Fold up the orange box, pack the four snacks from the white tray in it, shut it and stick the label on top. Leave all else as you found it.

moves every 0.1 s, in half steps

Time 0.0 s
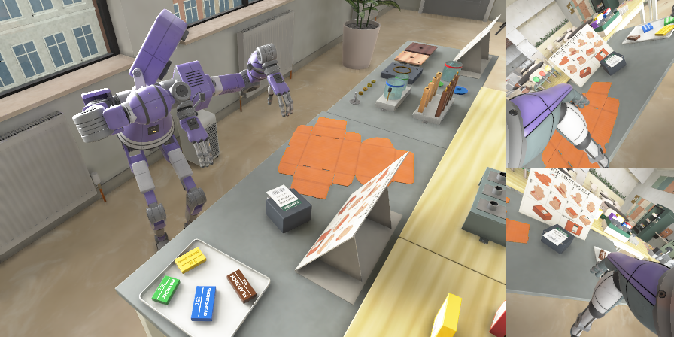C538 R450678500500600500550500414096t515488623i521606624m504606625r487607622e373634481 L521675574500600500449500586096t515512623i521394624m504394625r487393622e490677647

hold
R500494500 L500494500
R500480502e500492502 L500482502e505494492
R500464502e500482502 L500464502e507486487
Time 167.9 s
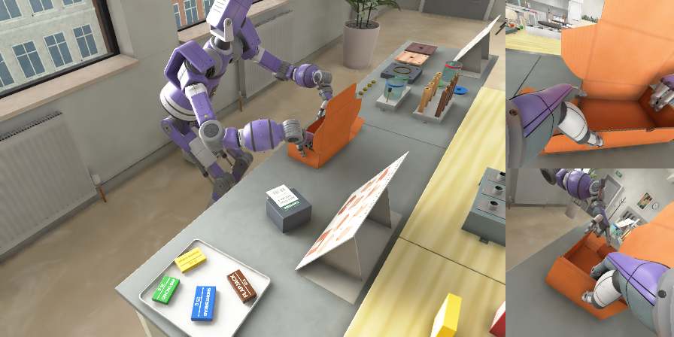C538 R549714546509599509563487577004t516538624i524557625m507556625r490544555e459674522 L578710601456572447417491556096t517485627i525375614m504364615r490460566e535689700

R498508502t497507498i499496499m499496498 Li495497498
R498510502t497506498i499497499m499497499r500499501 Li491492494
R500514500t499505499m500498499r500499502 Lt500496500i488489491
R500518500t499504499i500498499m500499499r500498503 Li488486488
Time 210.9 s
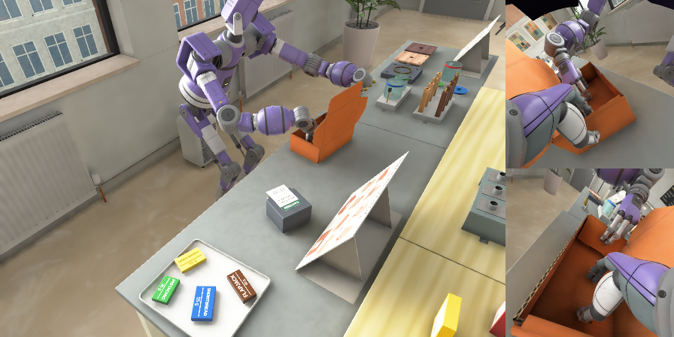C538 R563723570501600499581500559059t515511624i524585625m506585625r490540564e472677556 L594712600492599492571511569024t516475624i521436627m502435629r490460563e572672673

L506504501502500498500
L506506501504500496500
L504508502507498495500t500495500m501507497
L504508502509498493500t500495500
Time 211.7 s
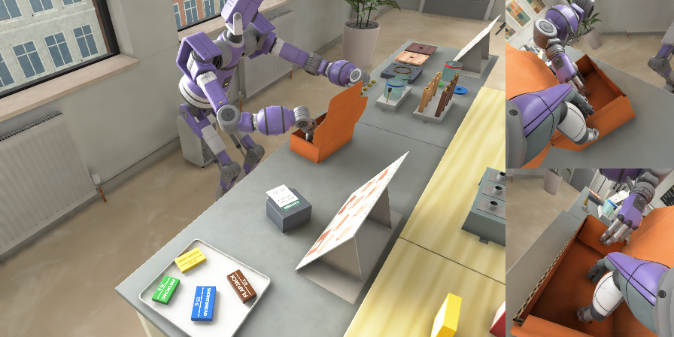C538 R563723570501600499581500559059t515511624i524585625m506585625r490540564e472677556 L594713599504600503571495570016t515470624i524439626m507439626r490460565e572670672

L502518500518500483500
L500518500518500483500i499506498m499507497r500500497
L500520500518498483500t501490497m500505498r500500497
L502520500515498485500
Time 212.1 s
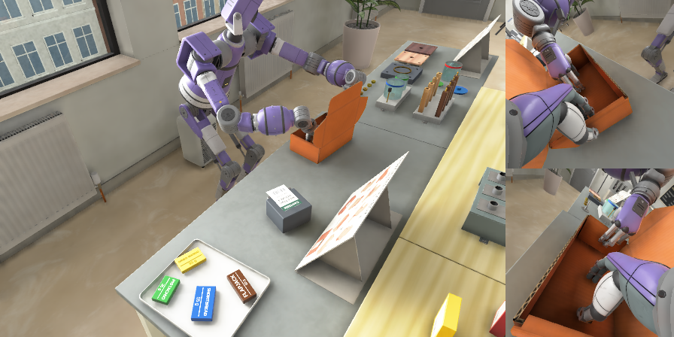C538 R563723570501600499581500559059t515511624i524585625m506585625r490540564e472677556 L594714599516598515569479569012t515469624i524442625m506442625r490460561e572669670

L502518500513500489500r500500497
L502516500509500493500
hold
Lm500502500r500499497
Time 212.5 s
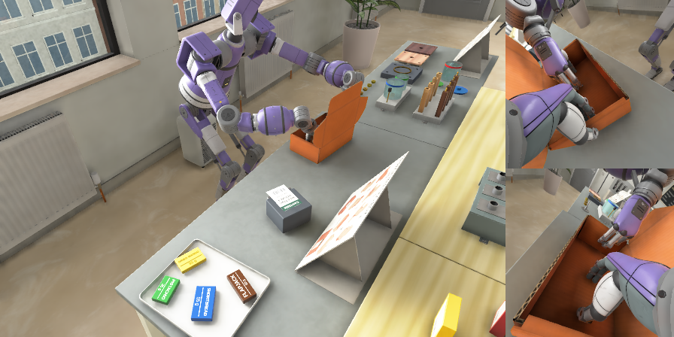C538 R563723570501600499581500559059t515511624i524585625m506585625r490540564e472677556 L594714599520596519568473568012t515469624i524443625m506442625r490460559e572668668

hold
hold
L502514500t501485496i499504499m500504499r500498499
L502516500504500498500t503472489i498510497m499511496r500499501
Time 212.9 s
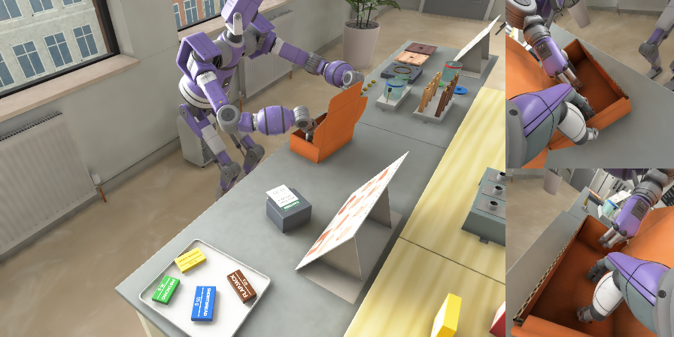C538 R563723570501600499581500559059t515511624i524585625m506585625r490540564e472677556 L594714599520596519568472568011t515469624i524443625m506442625r490458556e572668668

L502516500506500497500t505459478i496517492m499517491
L500516500507500495500t506457477i496518492m499518491r499500500
L498514498507502493500i497518492r500500499
L498514496507502493500
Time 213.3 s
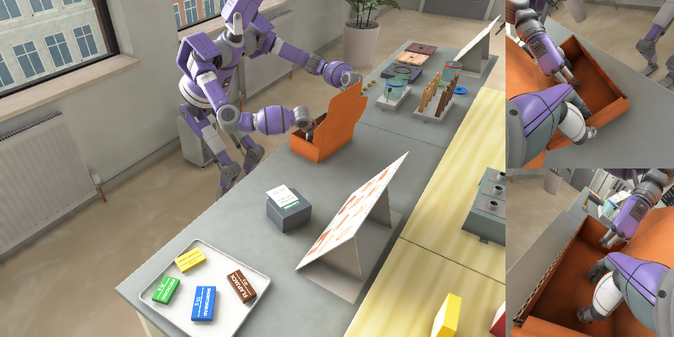C538 R563723570501600499581500559059t515511624i524585625m506585625r490540564e472677556 L594715600524594523567467566006t513466623i517446624m504445624r490457556e572668668

L501516492509500493500i502518492r500499499
L499516492509498493500t508460478
L499516492507500493500
L496518496507500495500t504460478i495513494
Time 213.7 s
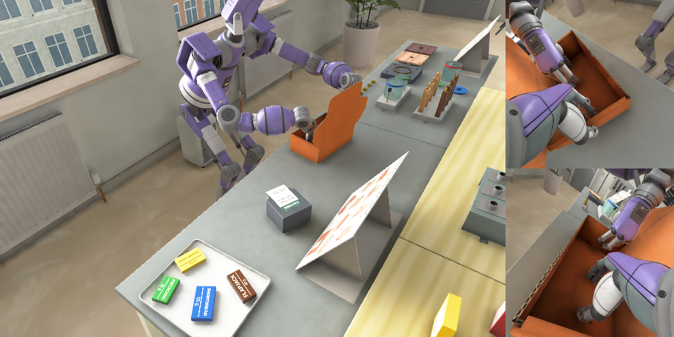C538 R563723570501600499581500559059t515511624i524585625m506585625r490540564e472677556 L595715599527593526566463565006t517467623i527447624m504446624r490456556e572667666

hold
Lt505460479i494516492m501518490
Li497518491m502518489
hold
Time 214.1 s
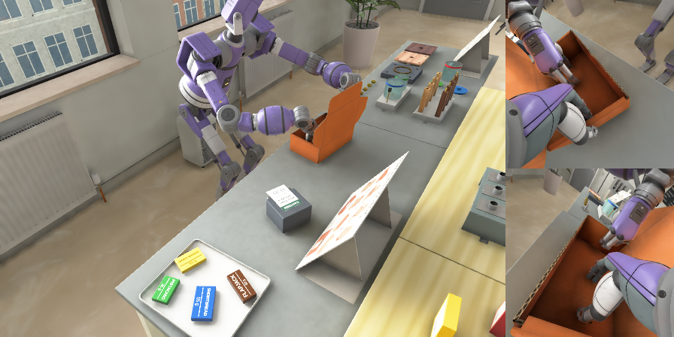C538 R563723570501600499581500559059t515511624i524585625m506585625r490540564e472677556 L594715599527593526566462565006t515466623i518447624m505445624r489456556e572667666

L496516496506500497500
hold
Lt505463481i500517492m500517490
L496514496t504470487i501513495m500513493
L498512496502500498500t502477491i500509496m500510495
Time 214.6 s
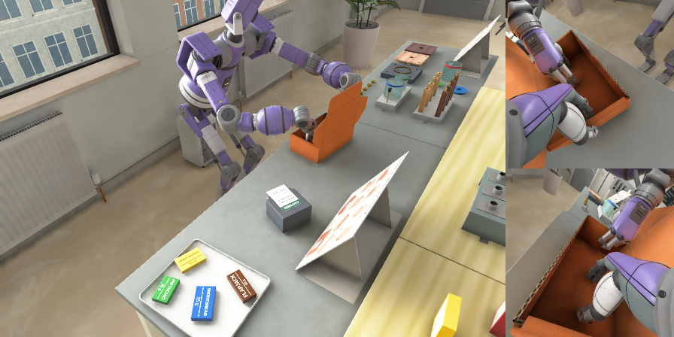C538 R563723570501600499581500559059t515511624i524585625m506585625r490540564e472677556 L594715599528593526566462565006t516467623i524447624m505445624r489456556e572667666

L498510498498500504500t501481494i498507497m501507497
L498506500493500511500t500484496i499506498m500506498
L502502502486500517500t500487496i499505498m500504498
L504498502482500519500t501488497i499504499m500503499
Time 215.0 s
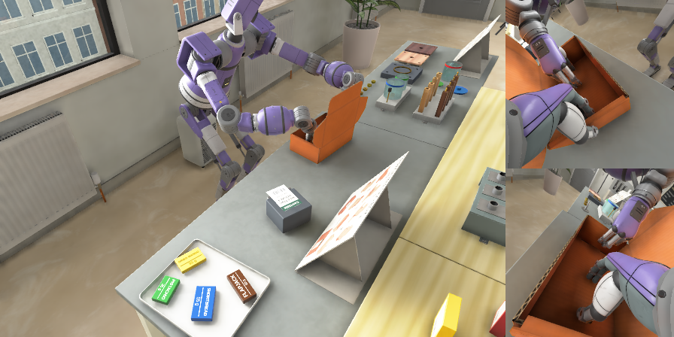C538 R563723570501600500581499559059t515511624i524585625m506585625r490540564e472677556 L595715599520596519568472568006t516467623i523446624m506446624r489456556e572668668

L504496504480500520500t501489497m500502499
L504494504480502522500t501491498
L504492502480502522500t501492498
L504492502480500520500t501493498
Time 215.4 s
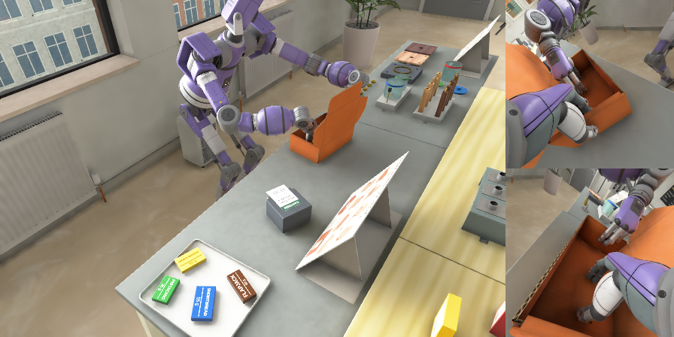C538 R563723570501600500581500559059t515511624i524585625m507585625r490540564e472677556 L595714600507600506571491570006t516466624i523445625m506445625r489456556e572670672

L506492503480500520500t502491497i499507497m500505498
L506492503480500520500t502491498i499507498
L506492503482500521500
L504494502484500517500
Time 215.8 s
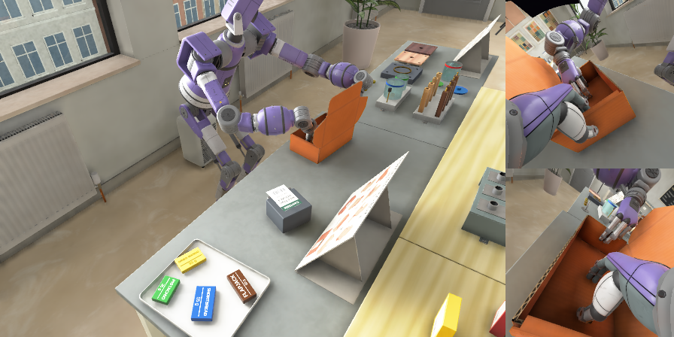C538 R563723570501600500581499559059t515511624i524585625m507585625r490540564e472677556 L595713600489599490571515569006t516466624i524445625m507445625r489456556e572672672

L502498502489500509500i498507497
L502502500495500506500t502491497
L502506498
L500508498
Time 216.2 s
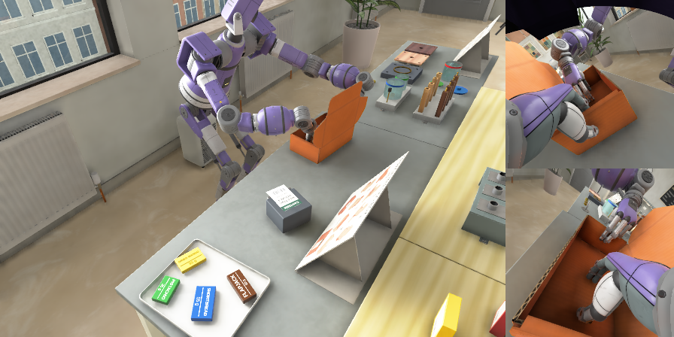C538 R563723570501600500581500559059t515511624i524585625m507585625r490540564e472677556 L595713600484598485570522568006t516466624i523446625m507445625r489456556e571673672

L500510498502500498500
Lt502490497i499506498m500503499
L500510500
hold
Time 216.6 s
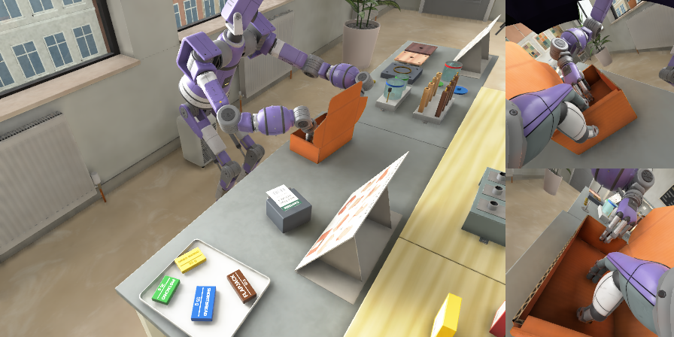C538 R563723570501600499581500559059t515511624i524585625m506585625r490540564e472677556 L595713600486598485570521568005t516466624i523446625m507446625r489456555e571673673

hold
Lt504480493i498511495m499508496r500501502
L502508500504500500500t505467484i496518491m498515492
L502508500504500498500t507459477i495523488m498519489
L500508500506498499500t507460476i494523487r500500501
L500508500506498499500t506459476i493525486m497520488
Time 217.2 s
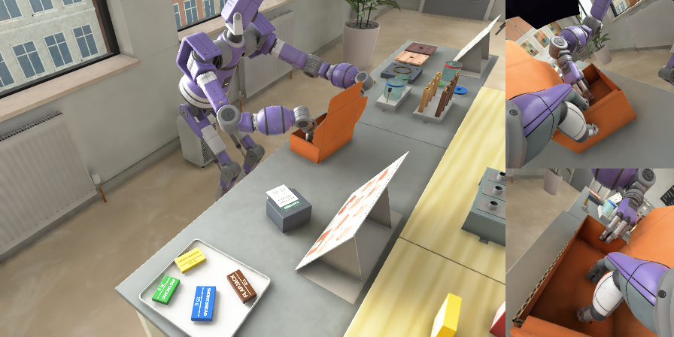C538 R563723570501600499581500559059t515511624i524585625m506585625r490540564e472677556 L595713600488598486570519569003t517464623i524447625m506446625r489457556e571673673

L500508500506500499500
L502508500506500499500i495525487r501500500
L502508500504500498500
L502508500504500498500
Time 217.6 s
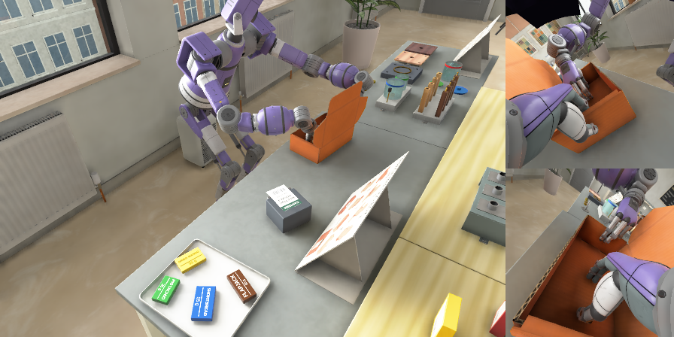C538 R563723570501600499581500559059t515511624i524585625m506585625r490540564e472677556 L595713600489599488571516569003t516464623i523447625m506447625r490457556e571672673

L502508500504500496500
hold
L504508500504498498500
hold
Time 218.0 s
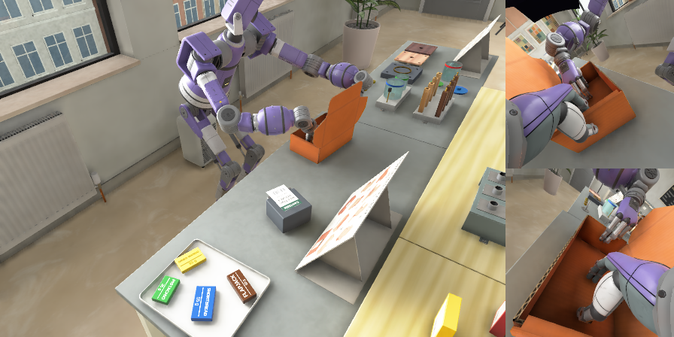C538 R563723570501600499581500559059t515511624i524585625m506585625r490540564e472677556 L595714600491599490571514569003t516464623i522447625m506447625r490457556e571672673

L504508500504500498500
hold
hold
Lt507465482i496521489m498516491r499500500
L504510502t506472487i497517491m499513493r499500499
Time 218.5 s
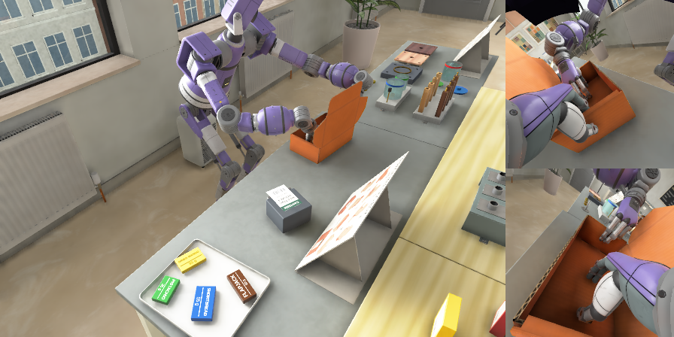C538 R563723570501600499581500559059t515511624i524585625m506585625r490540564e472677556 L595714600491599491571513569003t516464623i522447625m506447625r490457556e572672672

Lt505480492i497514494m499509496
L502508502t504487496i498509496m498504498
L502510502t502491497i498507497m498503499
L502512502t501493498i500505498m499503499r500500501
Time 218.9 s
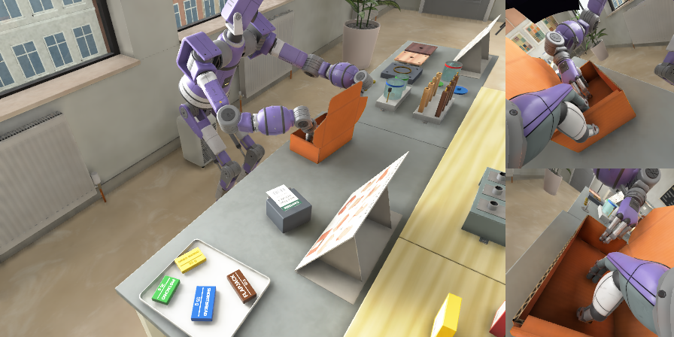C538 R563723570501600499581500559059t515511624i524585625m506585625r490540564e472677556 L595714600491599491571513569004t518465624i523446625m507446625r489457555e572672672

L502516502t500495499
L504518502t500496499i499504499m499502499r500501503
L504522502t499497499i499503499r500502504
L502526502504500498500r500502505
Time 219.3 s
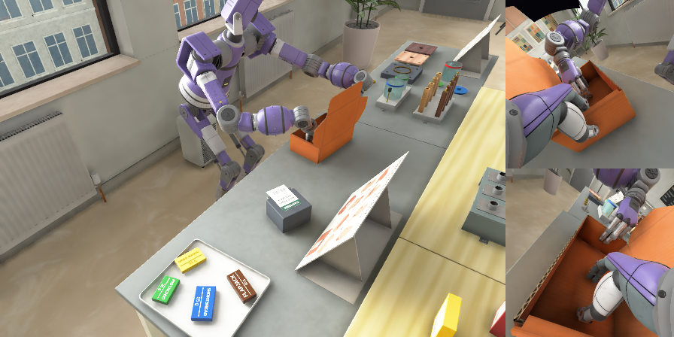C538 R563723570501600499581500559059t515511624i524585625m506585625r490540564e472677556 L595714600492599490571513569006t517466624i524445626m507445625r489457555e571672672

L502532502t499498499i500503499m500502499r501501505
L502534502506498501500t498498500i500502499r501501506
L502534504
Lt499498500r500501506
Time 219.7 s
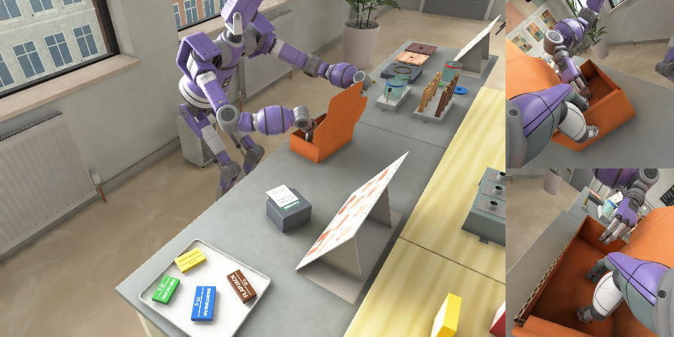C538 R563723570501600499581500559059t515511624i524585625m506585625r490540564e472677556 L595714600494599489571512569007t516466624i524445625m507445626r490459557e571673673

L504528504r500501506
L502522502506500505500e500496496
L502516502505500507500r500500506
L502512502503500506500
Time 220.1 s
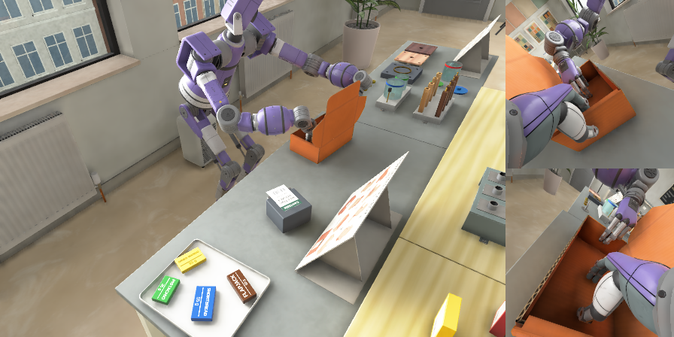C538 R563723570501600499581500559059t515511624i524585625m506585625r490540564e472677556 L595714600493599489571513569007t516466624i524444626m507444626r490460559e572672674

Lt499499500
L502516502
L502520502506500501500
L500524500
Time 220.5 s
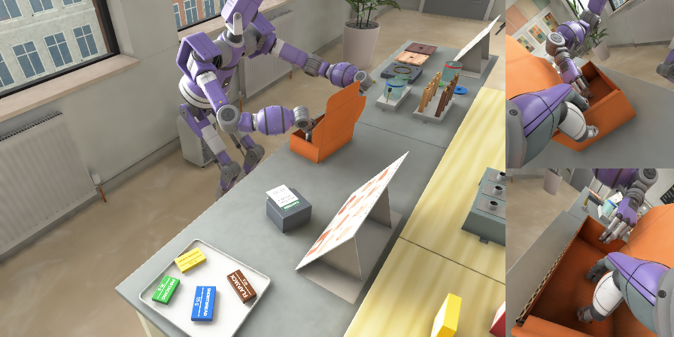C538 R563723570501600499581500559059t515511624i524585625m506585625r490540564e472677556 L595714600492599488571514569007t515466625i524444626m507444626r490459560e572672674

L500530502508500501500t500499500
L502534502508502501500
L502536502510502501500
L502534502510500501500
